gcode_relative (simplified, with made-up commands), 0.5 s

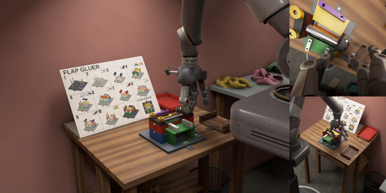R 519 -104 122, 0 0 -100, 33 -94 0, 18, tips 0 -22 175, 30 100 175, 0 19 177, -30 99 175. Base. Camera -238 735 547, 74 -60 -32, -64 -77 -4

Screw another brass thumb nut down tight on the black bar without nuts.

G91 G1 X-0.1 Y-0.1 Z0.0 A0.1 B0.1 C-63.4 S3.4
